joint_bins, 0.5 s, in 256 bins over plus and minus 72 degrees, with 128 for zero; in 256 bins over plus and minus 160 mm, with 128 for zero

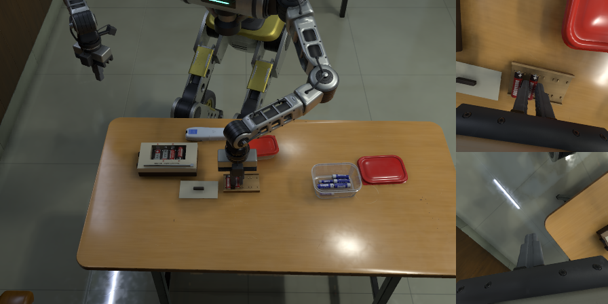R joints 78 71 -71 116 90 -99 51, 379 -310 677, 0 0 -100, 11 99 0, 0. L joints 72 37 -82 77 77 -84 61, 520 219 545, 0 0 -100, -37 93 0, 13. Torso joints 108. Base. Camera 1350 530 1755, -59 -24 -77, -36 93 -1

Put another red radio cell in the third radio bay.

128 128 128 128 128 128 128 1 134 124 130 132 131 120 103 0 128 128 128 128
